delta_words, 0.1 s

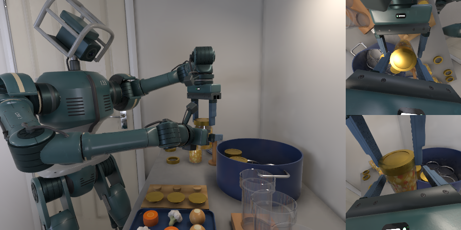R 102 187 670, 58 24 78, 80 0 -60, 100. L 98 134 665, -1 100 0, -62 0 79, 64. Base. Camera 392, -1 17 99, 100 4 0

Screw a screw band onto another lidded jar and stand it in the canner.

R left 1 near 1 tipaway 0 L up 1 tipaway 0 close 8 B500500500
